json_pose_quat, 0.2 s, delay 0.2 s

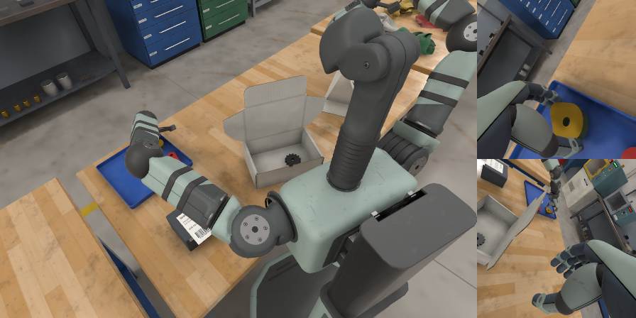R 439 -307 364, -1 0 -100, 50 86 0, 44, tips 12 12 105, 18 68 105, 3 68 105, -11 68 102. L 680 317 34, 0 -1 -100, -100 0 0, 56, tips 13 -7 105, 21 -73 105, 4 -78 105, -8 -34 50. Base. Camera -174 327 814, 60 -25 -76, -45 -89 -7
{"right": {"position": [0.439, -0.307, 0.364], "rotation": [0.003, -0.261, -0.965, 0.001], "gripper": 0.044, "thumb": [0.012, 0.012, 0.105], "index": [0.018, 0.068, 0.105], "middle": [0.003, 0.068, 0.105], "ring": [-0.011, 0.068, 0.102]}, "left": {"position": [0.680, 0.317, 0.034], "rotation": [0.001, 0.708, -0.706, 0.004], "gripper": 0.056, "thumb": [0.013, -0.007, 0.105], "index": [0.021, -0.073, 0.105], "middle": [0.004, -0.078, 0.105], "ring": [-0.008, -0.034, 0.050]}, "base": [0.000, 0.000, 0.000]}

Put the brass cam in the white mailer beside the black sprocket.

{"right": {"position": [0.438, -0.307, 0.364], "thumb": [0.012, 0.011, 0.105]}, "left": {"position": [0.663, 0.308, 0.121], "rotation": [0.000, 0.680, -0.733, 0.004], "gripper": 0.041, "thumb": [0.014, -0.029, 0.101], "index": [0.019, -0.063, 0.105], "middle": [0.005, -0.065, 0.104], "ring": [-0.008, -0.035, 0.047]}}
